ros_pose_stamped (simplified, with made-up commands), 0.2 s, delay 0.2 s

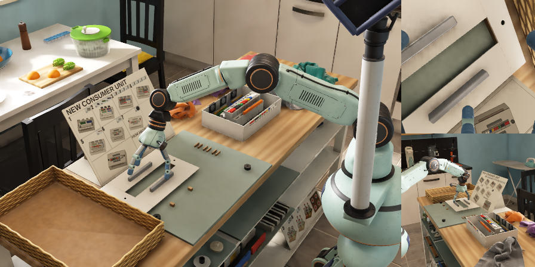R 598 391 79, 0 47 -88, 87 45 23, 138, tips 0 -77 146, 66 38 146, -67 38 147. Base. Camera -331 1342 1074, 49 -68 -54, -81 -59 0
pose: {position: {x: 0.5976, y: 0.3915, z: 0.0787}, orientation: {x: -0.484, y: -0.841, z: -0.207, w: 0.121}}
gripper: {position: 0.1379}
thumb: {thumb_x: 0.0000, thumb_y: -0.0774, thumb_z: 0.1464}
index: {index_x: 0.0664, index_y: 0.0382, index_z: 0.1465}
middle: {middle_x: -0.0668, middle_y: 0.0381, middle_z: 0.1467}
base: {forward: 0.0000, left: 0.0000, turn_left: 0.000}

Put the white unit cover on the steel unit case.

pose: {position: {x: 0.5979, y: 0.3915, z: 0.0563}, orientation: {x: -0.483, y: -0.841, z: -0.211, w: 0.120}}
gripper: {position: 0.1172}
thumb: {thumb_x: 0.0000, thumb_y: -0.0716, thumb_z: 0.1473}
index: {index_x: 0.0509, index_y: 0.0290, index_z: 0.1467}
middle: {middle_x: -0.0632, middle_y: 0.0368, middle_z: 0.1467}
base: {forward: 0.0000, left: -0.0001, turn_left: 0.000}
